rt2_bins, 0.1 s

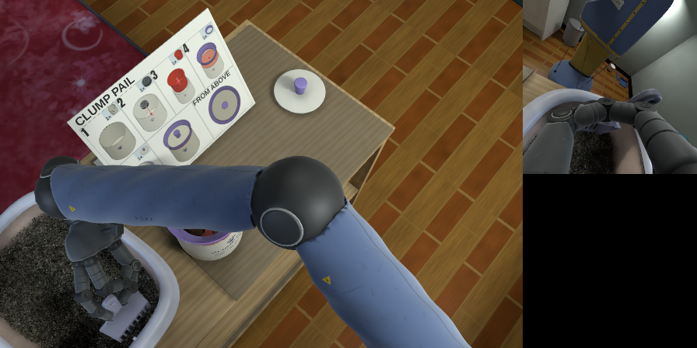R 732 76 213, -84 21 -50, -16 78 60, 0, tips 0 -2 164, 15 -26 119, -15 32 179. Base. Camera 444 -28 1173, 30 -26 -92, -65 -76 0

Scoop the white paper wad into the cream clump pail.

0 128 128 122 128 127 128 255 128 128 128 128 128 128 128 128 128 128 128 128
